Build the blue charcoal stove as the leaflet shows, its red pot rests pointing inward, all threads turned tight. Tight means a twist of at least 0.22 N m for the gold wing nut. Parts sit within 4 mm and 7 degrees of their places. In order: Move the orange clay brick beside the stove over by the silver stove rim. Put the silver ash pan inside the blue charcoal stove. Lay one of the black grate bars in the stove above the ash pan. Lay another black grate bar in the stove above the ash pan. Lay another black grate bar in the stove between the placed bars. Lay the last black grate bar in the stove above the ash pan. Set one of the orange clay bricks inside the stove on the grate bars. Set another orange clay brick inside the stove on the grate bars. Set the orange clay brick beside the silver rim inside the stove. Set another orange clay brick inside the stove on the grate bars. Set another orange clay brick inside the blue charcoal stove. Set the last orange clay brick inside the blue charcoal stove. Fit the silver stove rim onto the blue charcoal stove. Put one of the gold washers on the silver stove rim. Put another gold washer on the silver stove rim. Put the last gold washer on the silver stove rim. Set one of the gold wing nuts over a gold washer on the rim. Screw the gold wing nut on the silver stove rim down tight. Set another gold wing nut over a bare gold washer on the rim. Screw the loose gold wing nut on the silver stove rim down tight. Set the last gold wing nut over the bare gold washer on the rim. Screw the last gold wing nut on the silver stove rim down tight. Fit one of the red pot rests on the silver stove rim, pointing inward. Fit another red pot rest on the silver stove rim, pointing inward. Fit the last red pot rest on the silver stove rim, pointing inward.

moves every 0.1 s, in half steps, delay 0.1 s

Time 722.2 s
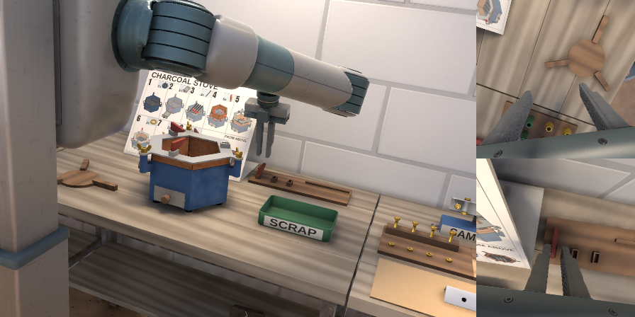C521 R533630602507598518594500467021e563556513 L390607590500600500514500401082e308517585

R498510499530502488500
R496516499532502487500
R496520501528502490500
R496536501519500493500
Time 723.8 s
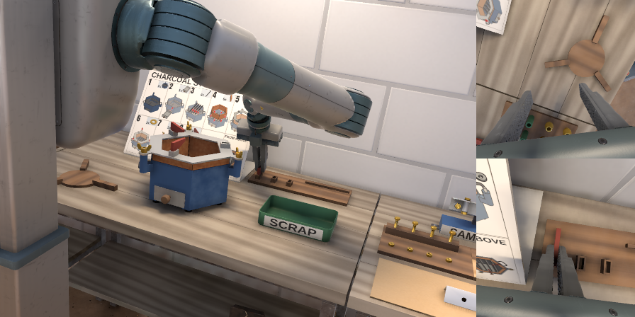C521 R532643603515591538594498466007e565566505 L390607590500600500514500401082e308517585

hold
R499494498
R499474498e503484503
R499450496e509470504
R500422494500496500500
R496406486496490499500
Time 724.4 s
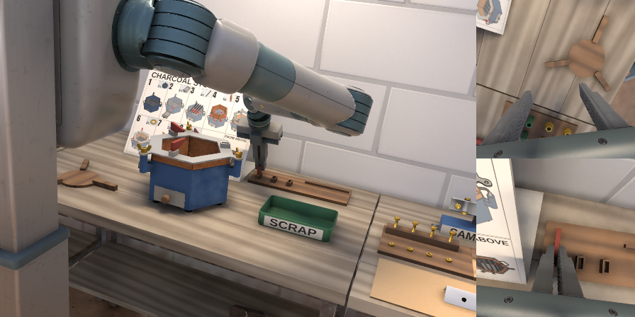C521 R532640603515591538594498466007e565564505 L390607590500600500514500401082e308517585

R493410473491474498500
R490422457485456498500
R488434441481440497500
R486438431479428499500
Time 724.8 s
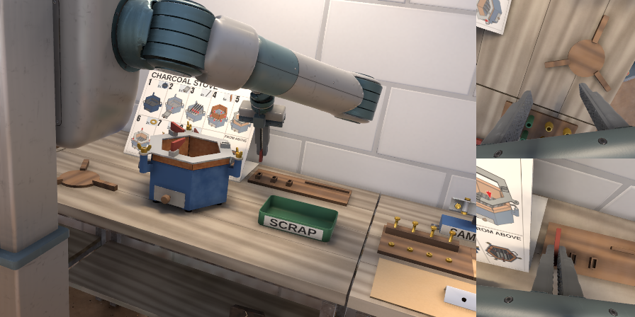C521 R531627600512592536597496477007e569556504 L390607590500600500514500401082e308517585

R482440424477422500500
R481440422480418503500
R481440420483416505500
R481440420485414506500e524458460
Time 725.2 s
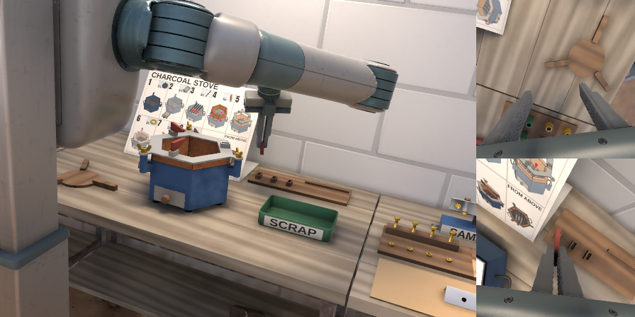C521 R529618589500596528598495517007e574548498 L390607590500600500514500401082e308517585

R473438424488414509500e520458468
R465438431490414511500
R451438443495414512500
R439438452498414515500
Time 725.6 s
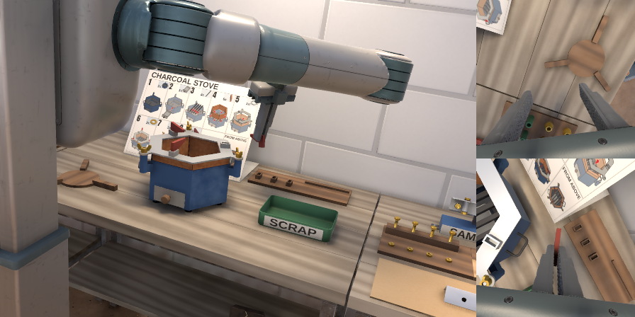C521 R525609577486597518581501559007e578541492 L390607590500600500514500401082e308517585

R431444459500414516500
R427452462503416520500
R426466462506416521500
R426476464509418525500
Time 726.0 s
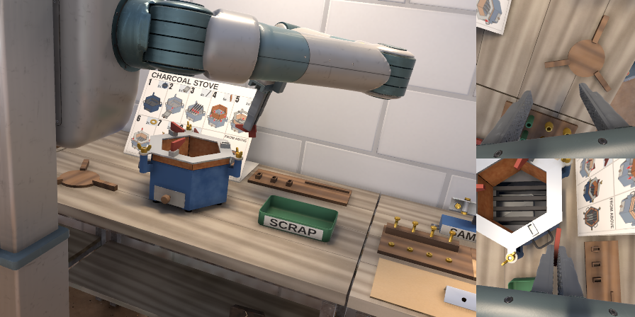C521 R514599570470595506540507591007e577539493 L390607590500600500514500401082e308517585

R430486465511422524500
R435492468513430524500
R447496473512444520500
R461498479509458516500
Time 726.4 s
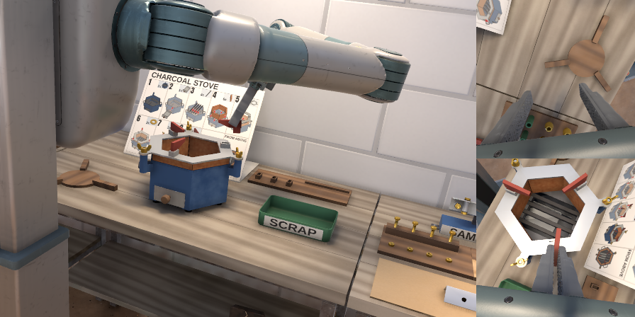C521 R504597565460591497504505600007e576542495 L390607590500600500514500401082e308517585

R478498487
R490498492503488505500
hold
hold
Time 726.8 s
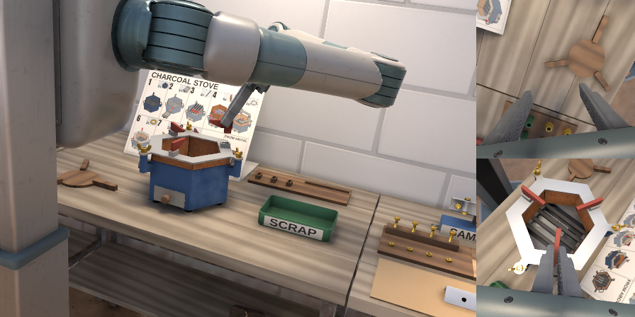C521 R499597563454589493486501599007e575545496 L390607590500600500514500401082e308517585

R499498498
hold
R499500498
R499506498506500498500
R497512497511500495500
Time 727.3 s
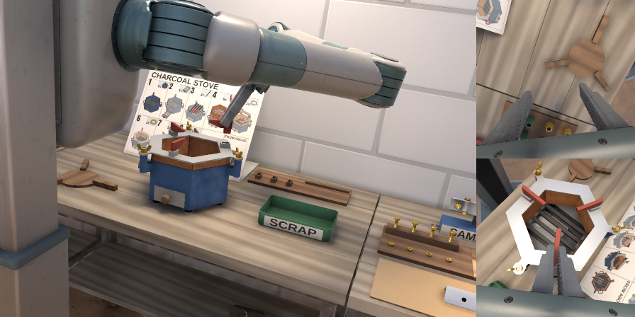C521 R499598563454589493485500599007e575545496 L390607590500600500514500401082e308517585

R497520497517500493500e508498483
R497524495520500490500e507502481
R499526496520500490500e507502481
R499524496518500491500e504510484
